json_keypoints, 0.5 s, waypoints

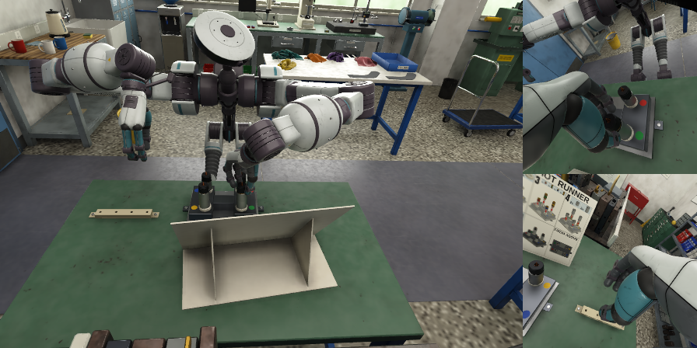R 650 -241 243, 0 0 -100, 100 -9 0, 40, tips 21 28 154, 34 87 155, 9 88 154. L 696 57 145, 0 2 -100, 81 58 1, 39, tips 22 -28 153, 34 -87 154, 9 -87 154. Base. Camera 1422 32 717, -81 9 -58, 7 100 6
{"right": {"points": [650.0, -241.4, 362.9, 620.7, -238.7, 242.8, 680.1, -244.0, 243.0], "thumb": [21.3, 27.9, 153.7], "index": [33.8, 87.4, 154.9], "middle": [9.3, 88.4, 154.1]}, "left": {"points": [695.6, 54.7, 265.5, 719.6, 73.8, 145.8, 671.6, 39.5, 145.2], "thumb": [21.6, -27.7, 152.9], "index": [34.1, -87.2, 154.2], "middle": [8.5, -87.1, 154.3]}, "base": [0.0, 0.0, 0.000]}

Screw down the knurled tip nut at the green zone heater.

{"right": {"points": [649.3, -241.7, 363.4, 620.2, -239.1, 243.3, 679.2, -244.4, 243.5], "thumb": [21.4, 27.9, 153.8], "index": [33.8, 87.3, 155.0], "middle": [9.2, 88.4, 154.2]}, "left": {"points": [694.3, 58.3, 266.4, 691.6, 87.4, 146.4, 696.4, 28.6, 146.5], "thumb": [22.2, -27.8, 152.9], "index": [34.2, -87.5, 154.2], "middle": [8.5, -87.2, 154.2]}, "base": [-0.1, 0.1, 0.000]}
